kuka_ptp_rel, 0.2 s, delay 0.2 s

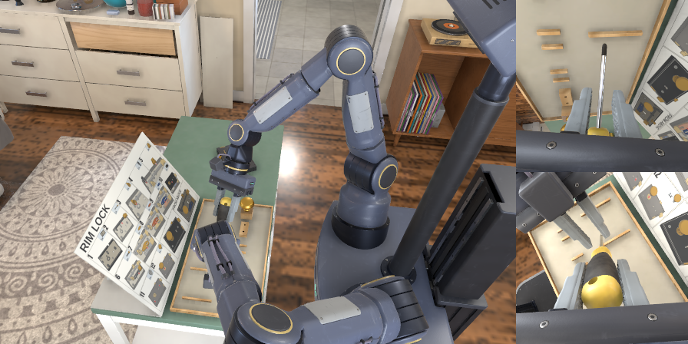R joints -39 27 -38 114 45 40 86, 439 -62 176, 17 53 -83, 91 -41 -7, 33. L joints 22 49 50 111 -57 34 -34, 452 4 115, 15 -49 -86, 98 -2 19, 22. Torso joints 565. Base. Camera 290 564 948, 7 -72 -69, -99 -12 3

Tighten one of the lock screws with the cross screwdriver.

R: PTP_REL {A1 5.05, A2 -3.31, A3 0.89, A4 -2.56, A5 -10.45, A6 4.31, A7 -20.22}
R: GRIP(0.0)
